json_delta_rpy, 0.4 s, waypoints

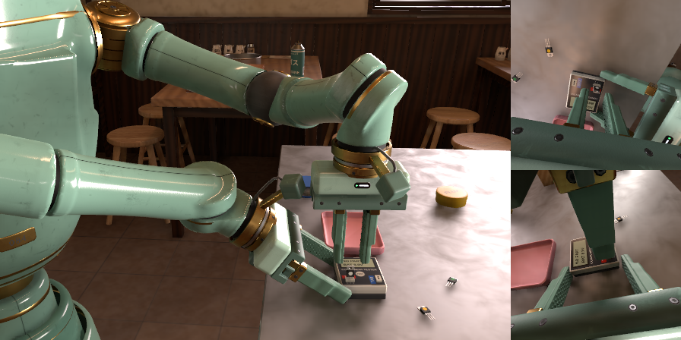R 587 255 17, 60 56 -57, 68 -73 -1, 75. L 611 254 63, -1 1 -100, -74 -68 0, 23. Camera 891 -226 400, -64 67 -38, 73 69 0

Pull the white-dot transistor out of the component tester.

{"right": {"position": {"x": -0.2, "y": 0.2, "z": 0.0}, "rotation": {"roll": -0.3, "pitch": 0.3, "yaw": 0.2}, "grip": 0.54}, "left": {"position": {"x": -0.3, "y": 0.9, "z": -20.3}, "rotation": {"roll": 0.0, "pitch": -0.2, "yaw": 0.0}}}
